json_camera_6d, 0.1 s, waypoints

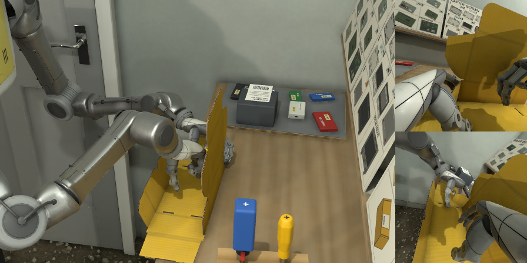R -30 122 1343, 2 84 54, 68 -41 61, 59, tips 13 15 134, 26 91 135, 7 89 135, -10 43 71. L 36 84 1467, 13 93 -34, -97 19 17, 71, tips 11 -7 134, 26 -95 135, 7 -94 135, -11 -43 71. Base. Camera 880, -1 -85 -53
{"right": {"position": [-0.030, 0.122, 1.343], "rotation": [-0.732, -0.358, 0.579, 0.681, -0.407, 0.609], "gripper": 0.059, "thumb": [0.013, 0.015, 0.134], "index": [0.026, 0.091, 0.135], "middle": [0.007, 0.089, 0.135], "ring": [-0.010, 0.043, 0.071]}, "left": {"position": [0.036, 0.084, 1.467], "rotation": [-0.219, -0.308, -0.926, -0.968, 0.190, 0.165], "gripper": 0.071, "thumb": [0.011, -0.007, 0.134], "index": [0.026, -0.095, 0.135], "middle": [0.007, -0.094, 0.135], "ring": [-0.011, -0.043, 0.071]}, "base": [0.000, 0.000, 0.000]}

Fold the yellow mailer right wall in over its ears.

{"right": {"position": [-0.045, 0.103, 1.307], "rotation": [-0.606, -0.447, 0.658, 0.795, -0.362, 0.486], "gripper": 0.055, "thumb": [0.012, 0.016, 0.134], "index": [0.026, 0.087, 0.135], "middle": [0.007, 0.087, 0.135], "ring": [-0.010, 0.043, 0.071]}, "left": {"position": [0.036, 0.100, 1.474], "rotation": [-0.265, -0.288, -0.920, -0.952, 0.228, 0.203], "gripper": 0.057, "thumb": [0.012, -0.012, 0.135], "index": [0.024, -0.081, 0.135], "middle": [0.007, -0.091, 0.135], "ring": [-0.011, -0.043, 0.071]}, "base": [0.000, 0.000, 0.000]}
